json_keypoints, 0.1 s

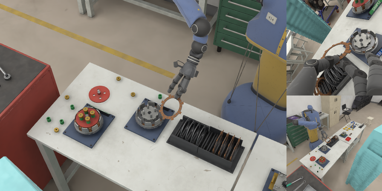R 875 -99 247, 73 14 -67, -43 -67 -61, 33, tips 0 4 169, 15 103 172, -15 15 175. Base. Camera 1785 641 1749, -42 -45 -79, -71 71 -3
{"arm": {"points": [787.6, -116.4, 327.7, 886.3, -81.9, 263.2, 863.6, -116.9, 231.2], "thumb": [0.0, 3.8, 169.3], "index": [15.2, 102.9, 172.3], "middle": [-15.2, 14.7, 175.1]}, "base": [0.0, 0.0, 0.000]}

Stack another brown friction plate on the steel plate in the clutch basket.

{"arm": {"points": [786.3, -159.9, 298.3, 885.5, -123.6, 238.3, 876.5, -153.8, 217.2], "thumb": [0.0, 14.9, 162.0], "index": [15.2, 103.1, 172.2], "middle": [-15.2, -2.3, 167.4]}}
